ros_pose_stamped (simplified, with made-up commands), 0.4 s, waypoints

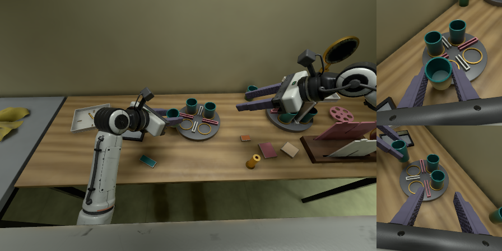R 510 -208 184, 45 57 -68, 78 -62 0, 62. L 517 40 101, 56 -51 -65, -68 -74 -1, 46. Base. Camera 143 -2 561, 58 -2 -81, -3 -100 0
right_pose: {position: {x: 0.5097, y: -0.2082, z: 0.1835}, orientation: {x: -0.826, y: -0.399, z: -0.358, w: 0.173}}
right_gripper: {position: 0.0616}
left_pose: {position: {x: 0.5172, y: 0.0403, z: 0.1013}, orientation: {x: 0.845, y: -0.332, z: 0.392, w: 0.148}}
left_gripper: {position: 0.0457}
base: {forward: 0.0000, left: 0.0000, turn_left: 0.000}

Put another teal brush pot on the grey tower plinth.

right_pose: {position: {x: 0.5098, y: -0.2082, z: 0.1839}, orientation: {x: -0.826, y: -0.399, z: -0.359, w: 0.174}}
left_pose: {position: {x: 0.5355, y: -0.0092, z: 0.0836}, orientation: {x: 0.841, y: -0.380, z: 0.350, w: 0.161}}
left_gripper: {position: 0.0358}
